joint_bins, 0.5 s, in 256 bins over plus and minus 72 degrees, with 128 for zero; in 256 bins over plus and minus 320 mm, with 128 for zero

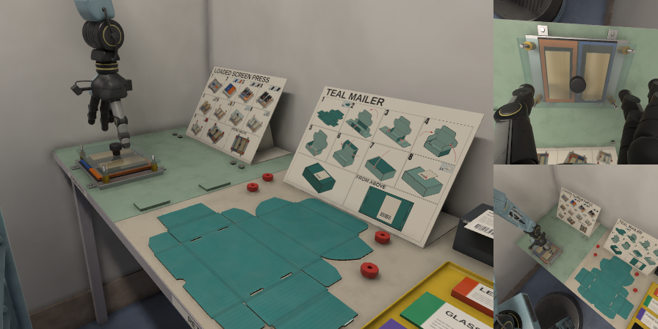R joints 31 47 -4 120 22 13 -75, 520 -302 122, 4 1 -100, 93 35 4, 152, tips 0 -87 178, 30 120 160, 0 90 179, -30 117 163. Torso joints 689. Base. Camera -603 -370 435, 89 -28 -37, -29 -96 1

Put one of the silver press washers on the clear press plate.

127 125 127 129 127 130 129 238 128 132 128 128 129 128 128 124 128 128 129 127 128 128 128 128
